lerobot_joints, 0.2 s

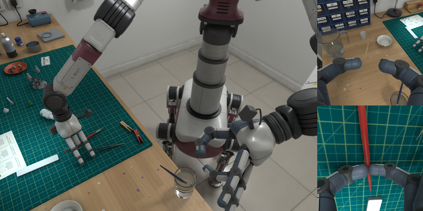R joints 77 12 -37 46 -110 49 68, 557 -475 5, 8 11 -99, 59 79 14, 0, tips 0 -12 129, 23 91 139, 0 5 131, -23 91 139. L joints 72 13 113 45 117 43 -156, 760 -28 335, 39 -82 -41, -92 -39 -8, 23, tips 0 22 129, 23 -102 129, 0 -19 131, -23 -103 129. Torso joints 307. Camera 1047 -59 756, -71 -14 -69, -20 98 1
{"right_j1.pos": 77.4, "right_j2.pos": 12.0, "right_j3.pos": -36.7, "right_j4.pos": 46.1, "right_j5.pos": -110.4, "right_j6.pos": 48.8, "right_j7.pos": 68.0, "right_grip.pos": 0, "right_thumb_x.pos": 0.0, "right_thumb_y.pos": -11.7, "right_thumb_z.pos": 128.5, "right_index_x.pos": 23.0, "right_index_y.pos": 91.2, "right_index_z.pos": 138.5, "right_middle_x.pos": 0.0, "right_middle_y.pos": 5.2, "right_middle_z.pos": 130.5, "right_ring_x.pos": -23.0, "right_ring_y.pos": 91.2, "right_ring_z.pos": 138.5, "left_j1.pos": 71.6, "left_j2.pos": 13.1, "left_j3.pos": 113.1, "left_j4.pos": 45.4, "left_j5.pos": 116.7, "left_j6.pos": 42.5, "left_j7.pos": -155.7, "left_grip.pos": 18, "left_thumb_x.pos": 0.0, "left_thumb_y.pos": 21.5, "left_thumb_z.pos": 129.2, "left_index_x.pos": 23.0, "left_index_y.pos": -102.4, "left_index_z.pos": 129.3, "left_middle_x.pos": 0.0, "left_middle_y.pos": -19.5, "left_middle_z.pos": 130.8, "left_ring_x.pos": -23.0, "left_ring_y.pos": -102.7, "left_ring_z.pos": 129.1, "t1.pos": 306.8}

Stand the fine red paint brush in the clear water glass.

{"right_j1.pos": 79.4, "right_j2.pos": 11.4, "right_j3.pos": -36.8, "right_j4.pos": 48.9, "right_j5.pos": -110.2, "right_j6.pos": 48.6, "right_j7.pos": 66.7, "right_grip.pos": 0, "right_thumb_x.pos": 0.0, "right_thumb_y.pos": -6.7, "right_thumb_z.pos": 125.5, "right_index_x.pos": 23.0, "right_index_y.pos": 89.2, "right_index_z.pos": 139.5, "right_middle_x.pos": 0.0, "right_middle_y.pos": -3.8, "right_middle_z.pos": 125.5, "right_ring_x.pos": -23.0, "right_ring_y.pos": 89.2, "right_ring_z.pos": 139.5, "left_j1.pos": 71.6, "left_j2.pos": 13.1, "left_j3.pos": 113.1, "left_j4.pos": 45.5, "left_j5.pos": 116.7, "left_j6.pos": 42.5, "left_j7.pos": -155.7, "left_grip.pos": 19, "left_thumb_x.pos": 0.0, "left_thumb_y.pos": 22.2, "left_thumb_z.pos": 129.2, "left_index_x.pos": 23.0, "left_index_y.pos": -101.8, "left_index_z.pos": 129.5, "left_middle_x.pos": 0.0, "left_middle_y.pos": -19.6, "left_middle_z.pos": 130.7, "left_ring_x.pos": -23.0, "left_ring_y.pos": -102.4, "left_ring_z.pos": 129.2, "t1.pos": 306.8}
